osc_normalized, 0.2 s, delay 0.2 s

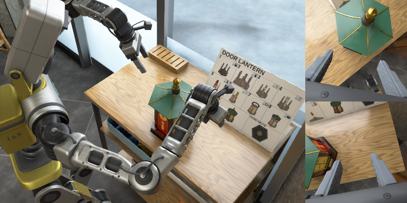R 557 -348 294, 41 11 -90, 25 -97 0, 51. L 456 -25 365, 36 -24 -90, -56 -83 -1, 80. Base. Camera 40 -832 1133, 33 59 -74, 87 -50 -1

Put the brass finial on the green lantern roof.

[0.000, 0.000, 0.000, 0.000, 0.000, 0.000, 0.08, 0.000, 0.000, 0.000, 0.000, 0.000, 0.000, -0.46, 0.000, 0.000, 0.000]
